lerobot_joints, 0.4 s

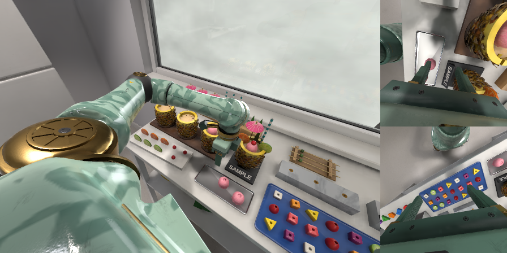R joints 108 45 -94 124 -114 108 -136, 375 -165 251, 0 1 -100, 0 100 1, 110. L joints 79 57 -87 117 108 -102 18, 411 251 108, 1 0 -100, 96 27 1, 60. Torso joints 366. Base. Head 52 42. Camera 108 65 569, 46 58 -68, 78 -62 0
{"right_j1.pos": 108.4, "right_j2.pos": 45.4, "right_j3.pos": -93.6, "right_j4.pos": 124.4, "right_j5.pos": -114.2, "right_j6.pos": 108.1, "right_j7.pos": -135.9, "right_grip.pos": 100, "left_j1.pos": 78.6, "left_j2.pos": 56.7, "left_j3.pos": -86.6, "left_j4.pos": 116.9, "left_j5.pos": 107.6, "left_j6.pos": -101.5, "left_j7.pos": 17.5, "left_grip.pos": 54, "t1.pos": 366.3, "forward.pos": 0.0, "left.pos": 0.0, "turn_left.pos": 0.0, "pan.pos": 51.6, "tilt.pos": 42.4}

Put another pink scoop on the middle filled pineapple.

{"right_j1.pos": 108.3, "right_j2.pos": 45.4, "right_j3.pos": -93.6, "right_j4.pos": 124.4, "right_j5.pos": -114.2, "right_j6.pos": 108.1, "right_j7.pos": -135.9, "right_grip.pos": 100, "left_j1.pos": 74.1, "left_j2.pos": 50.0, "left_j3.pos": -89.9, "left_j4.pos": 119.2, "left_j5.pos": 99.6, "left_j6.pos": -99.0, "left_j7.pos": 26.9, "left_grip.pos": 54, "t1.pos": 366.3, "forward.pos": 0.0, "left.pos": 0.0, "turn_left.pos": 0.0, "pan.pos": 51.5, "tilt.pos": 42.5}
